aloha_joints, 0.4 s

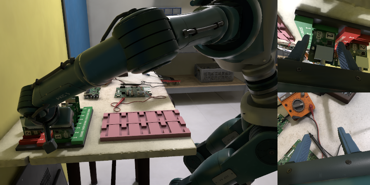R joints 59 54 -70 118 -149 79 75, 532 -242 841, 68 -12 -72, -19 -98 -2, 58. L joints 89 81 -117 85 145 -48 -89, 453 410 777, 34 -61 -72, 87 49 0, 59. Torso joints 299. Base. Camera -43 876 1116, 42 -84 -33, -90 -44 -2
[1.557, 1.416, -2.042, 1.485, 2.523, -0.839, -1.545, 0.53, 1.037, 0.940, -1.219, 2.054, -2.608, 1.377, 1.301, 0.53, 0.299, 0.000, 0.000, 0.000]

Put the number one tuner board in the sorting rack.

[1.657, 1.544, -1.950, 1.512, 2.400, -1.032, -1.435, 0.53, 1.037, 0.940, -1.219, 2.053, -2.608, 1.377, 1.301, 0.53, 0.300, 0.000, 0.000, 0.000]
